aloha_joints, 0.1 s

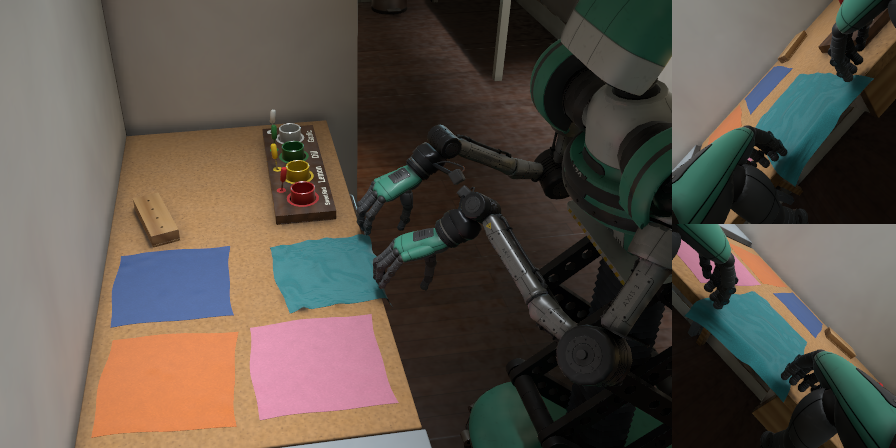R joints -6 19 3 136 21 -72 -2, 439 -221 826, 19 0 -98, 95 24 18, 68, tips 15 6 124, 21 89 125, 4 90 125, -12 87 122, -27 88 110. L joints 39 21 -62 120 -2 -87 52, 439 -34 825, 18 1 -98, -96 24 -17, 70, tips 15 -4 125, 21 -89 126, 4 -90 126, -13 -87 122, -28 -89 109. Torso joints 221. Base. Camera 732 1127 1763, -11 -82 -56, -99 15 -1
[0.676, 0.362, -1.088, 2.097, -0.031, -1.527, 0.907, 0.73, 0.015, -0.004, 0.125, 0.021, -0.089, 0.126, 0.004, -0.090, 0.126, -0.013, -0.087, 0.122, -0.028, -0.089, 0.109, -0.104, 0.325, 0.057, 2.367, 0.366, -1.255, -0.039, 0.71, 0.015, 0.006, 0.124, 0.021, 0.089, 0.125, 0.004, 0.090, 0.125, -0.012, 0.087, 0.122, -0.027, 0.088, 0.110, 0.221, 0.000, 0.000, 0.000]

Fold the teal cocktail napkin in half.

[0.646, 0.399, -1.159, 2.121, -0.212, -1.456, 0.966, 0.63, 0.015, -0.010, 0.125, 0.021, -0.086, 0.126, 0.004, -0.087, 0.126, -0.013, -0.085, 0.122, -0.028, -0.087, 0.109, -0.234, 0.298, 0.074, 2.399, 0.328, -1.020, -0.086, 0.62, 0.015, 0.013, 0.124, 0.021, 0.085, 0.125, 0.004, 0.087, 0.125, -0.012, 0.085, 0.122, -0.027, 0.087, 0.109, 0.221, 0.000, 0.000, 0.000]
